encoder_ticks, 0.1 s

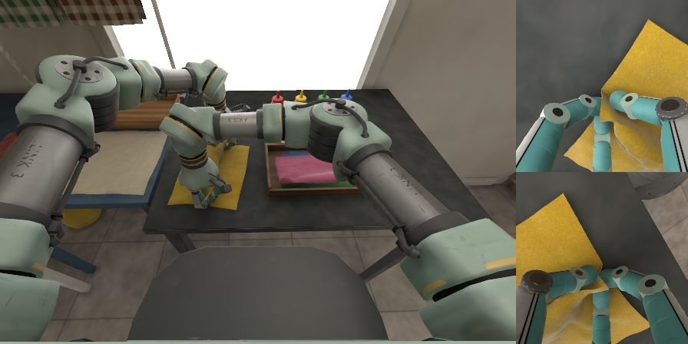R joints 85 -8 -94 81 -123 104 123, 414 141 13, -9 0 -100, -39 92 4, 4, tips 0 -14 144, 3 2 142, -12 6 143. L joints 97 13 -119 59 -95 79 -107, 641 117 13, 7 -1 -100, -60 -80 -4, 4, tips 0 18 144, 2 1 142, -9 -5 143. Torso joints 281. Base. Head 0 50. Camera 102 0 511, 64 0 -77, 0 -100 0
3010,1958,984,2969,649,3235,3446,4,0,-14,144,3,2,142,-12,6,143,3150,2195,694,2725,972,2946,832,4,0,18,144,2,1,142,-9,-5,143,281,0,0,2048,2047,2617

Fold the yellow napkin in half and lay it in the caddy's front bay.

3007,1956,984,2965,649,3232,3444,0,0,-8,143,-1,0,140,-7,4,141,3148,2195,691,2722,969,2944,832,0,0,14,143,-3,2,140,-5,-3,141,280,0,0,2048,2047,2617
